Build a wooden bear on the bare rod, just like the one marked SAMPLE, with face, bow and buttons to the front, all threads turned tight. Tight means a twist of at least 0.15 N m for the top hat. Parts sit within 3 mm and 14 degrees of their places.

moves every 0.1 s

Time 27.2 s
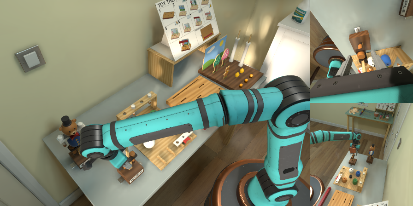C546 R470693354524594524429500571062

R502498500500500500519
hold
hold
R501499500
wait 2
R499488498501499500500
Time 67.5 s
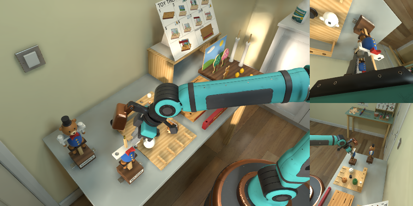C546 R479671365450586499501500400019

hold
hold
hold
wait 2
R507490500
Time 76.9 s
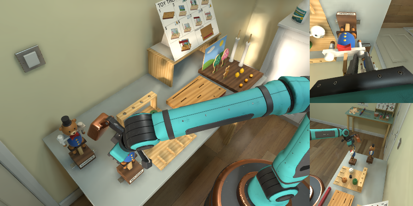C546 R465671351456586524451499413019

R501499500500500500515
hold
hold
hold
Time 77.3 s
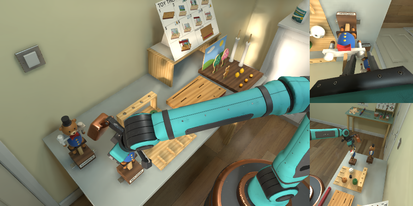C546 R465672351456586524451499413034

hold
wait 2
R508492496500501500500
R516487493500503500500
R534483491500509500500
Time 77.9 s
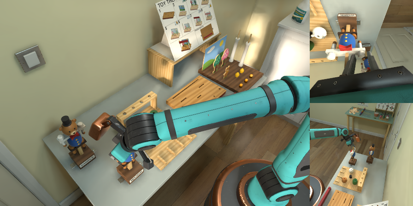C546 R466670350456586525450499413034

R549486495500515500500
R562496510500523500500
R567508529500529499500
R565520545500534499500
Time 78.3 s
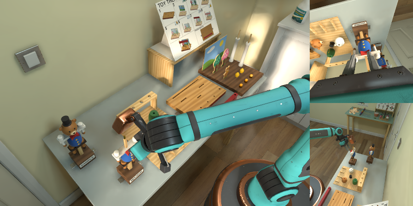C546 R486669354464587535429499430034

R559528554500536499500
R553533560500536499500
R547536563500536499500
R544538565501535499500
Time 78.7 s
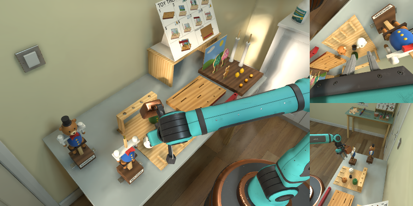C546 R501678371479587544409499459034

R541539565501535499500
R538540563501533499500
R535540559501530499500
R529538551501524500500
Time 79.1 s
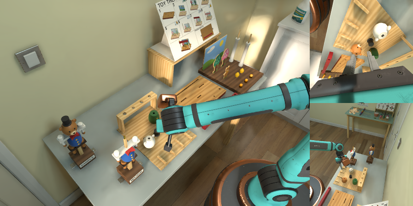C546 R514692391497587549400500495034

R522534542501518500500
R515526530501512500500
R510518520501507499500
R506510510
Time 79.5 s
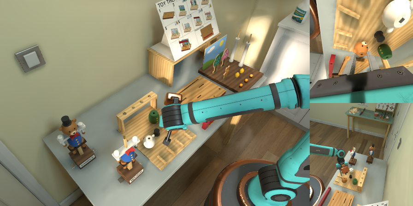C546 R520702403506587549401500512034

R503504504
R501500501500501500500
hold
hold
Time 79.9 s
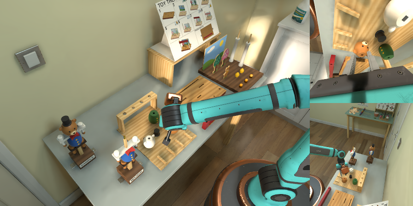C546 R520703404507587549401500514034

hold
R501499500500500500533
hold
hold
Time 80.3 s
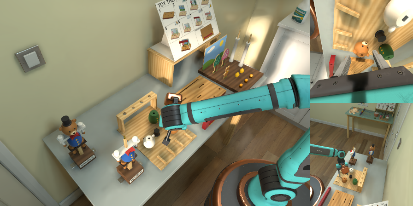C546 R520703404507587549401500514065

hold
R502502502
R502508505
R503516510
R503524514
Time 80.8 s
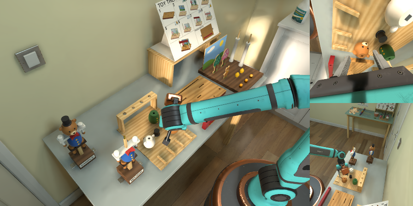C546 R520705405507587549401500514067

R504527516
R503525514
R503519511
R503514508
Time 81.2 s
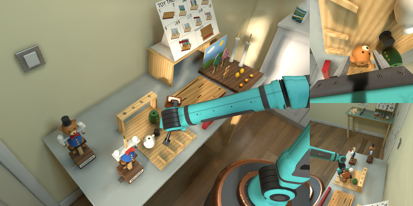C546 R521714410507587549401500514067

R502509505
hold
hold
hold
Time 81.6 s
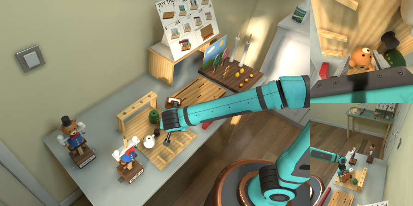C546 R521717412507587549401500514067

hold
R501498500500500501460
R501498500500500501460
R501498500500500500460
R501499500500500500490
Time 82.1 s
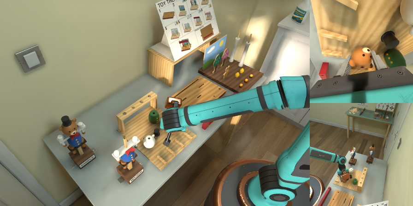C546 R521716412507587549401500514055

R501499500500500500490
R502499500500500500490
hold
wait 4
R500488499
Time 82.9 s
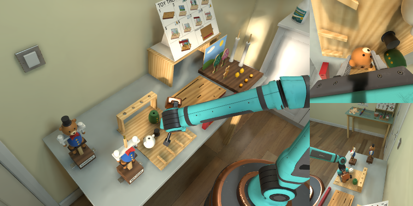C546 R521717412507587549401500514055

R499475498500498500500
R491454491500491501500
R482438482500481501500
R471430471500470500500
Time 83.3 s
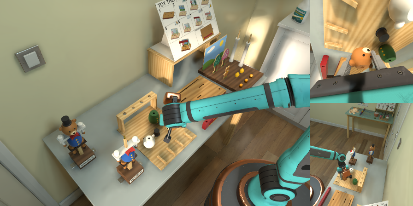C546 R519705409503587550400500506055

R463429462500462500500
R457432457500457500500
R455433454500454501500
R455434452500453501500
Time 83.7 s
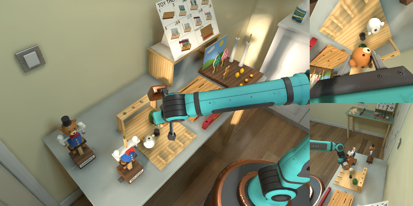C546 R505683396482587546408501461055

R454434450500452502500
R454434449500452502500
R454436448499452501500
R456441448499453501500
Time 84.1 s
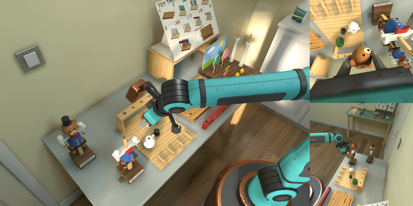C546 R492664382462586533436501423055

R457450448499456501500
R461467452499461501500
R466484457499468501500
R475497467499477500500
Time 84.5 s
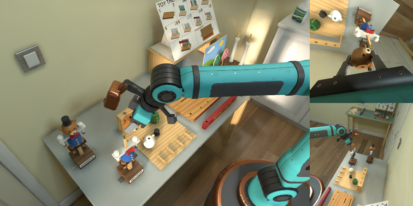C546 R478649365451587511479501402055

R483502477499485500500
R492502488
R497501495
hold
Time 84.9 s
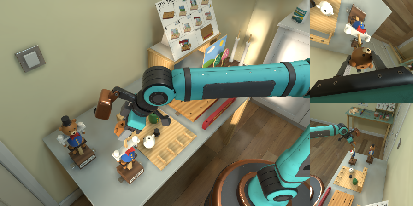C546 R472649358450587502497500400055

hold
hold
R501499500
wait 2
R501504500500500501500
R502510500
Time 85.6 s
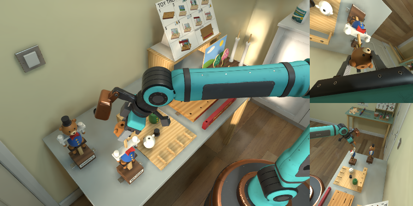C546 R472650358450587502497500400055

R502516500
R502519500
R501523500
R501527499
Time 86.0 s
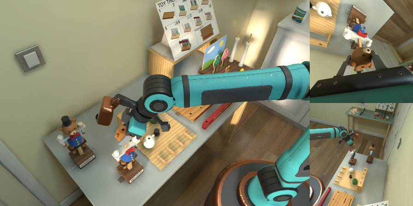C546 R472656358450586502497500400055

R501529499
R502529499
R502523500
R502517500
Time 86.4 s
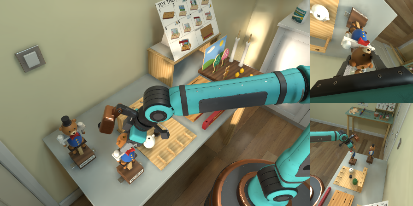C546 R472667358450586502497500400055

hold
R501504500
hold
hold
hold
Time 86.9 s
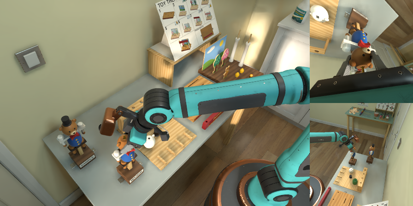C546 R472669358450586502497500400055

R502498500500500500514
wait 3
R501499500
hold
hold
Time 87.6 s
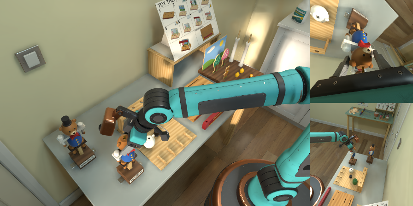C546 R472669358450586502497500400069

R507491499500499500500
R514483499500497499500
R528479502500493496500
R539484510500489492500
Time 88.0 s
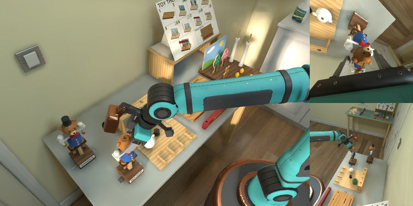C546 R477664358452588500501500400069

R545501527501486487500
R544519544502484484500
R537535557502485482500
R530544563503486482500
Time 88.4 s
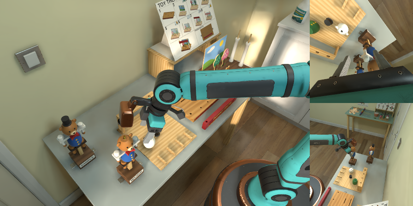C546 R490671372468595494518500402069

R525550565504487482500
R522553565505487483500
R521555562505487483500
R519557558505487484500
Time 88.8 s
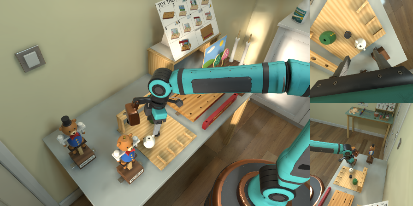C546 R497688393487599495533500406069

R516554548505489487500
R512548537505492490500
R509537524504495493500
R506526514503497496500
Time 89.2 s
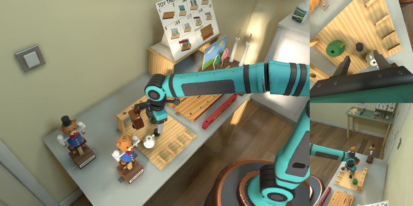C546 R501702404498600499541500409069

R503514507
hold
hold
R501499500500500500500
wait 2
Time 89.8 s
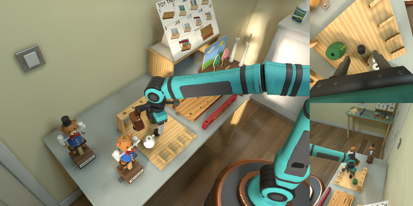C546 R501706406500600500542500409069

R502508500500500500475
R502518500
R502527500
R501529500
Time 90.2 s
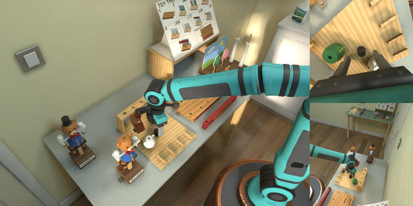C546 R501711406500600500542500409069

R501525500
R501519500
R501510500
hold
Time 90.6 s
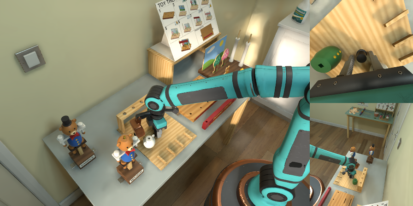C546 R501719406500600500542500409044

hold
hold
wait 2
R501498500500500500460
R501498500500500500460
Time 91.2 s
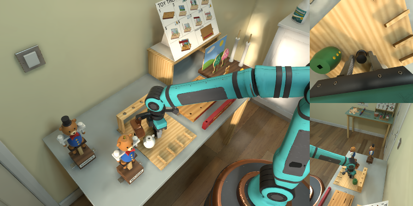C546 R501719406500600500542500409032

R501499500500500500468
R501499500
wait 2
R501489500
R500477499500498500500
